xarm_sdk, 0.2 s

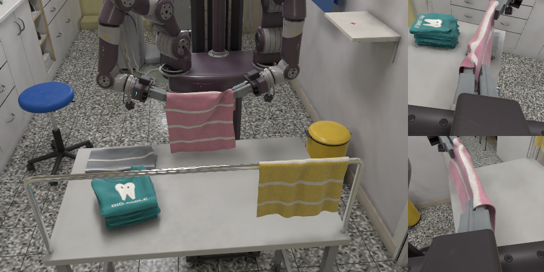R 301 -217 1041, 21 93 -29, 98 -19 9, 2. L 299 -2 1039, 19 -94 -29, -98 -18 -8, 10. Base. Camera 1493 -202 1696, -82 7 -57, 9 100 -1
right.set_servo_cartesian([300.6, -216.8, 1040.8, 162.1, -72.4, 95.9])
right.set_gripper_position(18)
left.set_servo_cartesian([299.5, -1.7, 1039.4, -164.2, -72.2, -94.8])
left.set_gripper_position(88)
base.move(0.0, 0.0, 0.0)

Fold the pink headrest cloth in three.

right.set_servo_cartesian([310.7, -217.7, 1017.0, 156.4, -71.2, 101.8])
right.set_gripper_position(0)
left.set_servo_cartesian([309.6, -0.6, 1015.6, -158.3, -71.4, -100.9])
left.set_gripper_position(42)
base.move(0.0, 0.2, 0.0)
